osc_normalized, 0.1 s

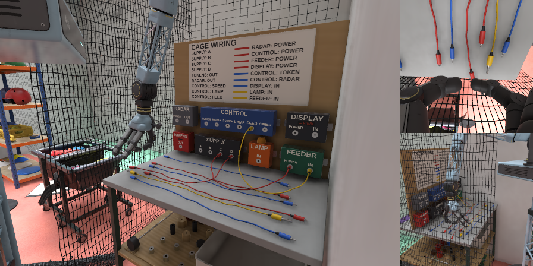R 346 501 95, -9 9 -99, -81 -58 2, 13, tips 0 -19 157, 30 125 157, 0 17 160, -30 125 157. Base. Camera 228 -479 390, 38 90 -22, 92 -39 0

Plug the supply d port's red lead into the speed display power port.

[-0.067, 0.039, -0.008, -0.014, 0.001, 0.110, 0.83, 0.000, 0.000, 0.000, 0.000, 0.000, 0.000, 0.000, 0.000, 0.000, 0.000, 0.000, 0.000, 0.000, 0.000, 0.000]
